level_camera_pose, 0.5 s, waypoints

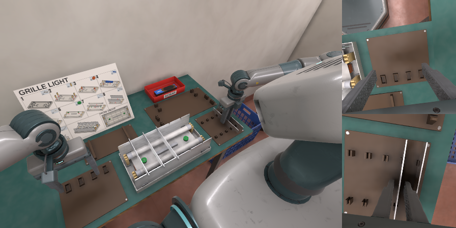R 315 709 624, 0 100 0, 85 0 53, 22. L -278 568 232, 0 100 0, -85 0 -53, 100. Base. Camera 734, 2 73 68, 100 -3 0
R579677406500600500585500553022 L431642308500600500415500447100 B500500500

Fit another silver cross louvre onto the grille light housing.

R579676406500600500585500553000
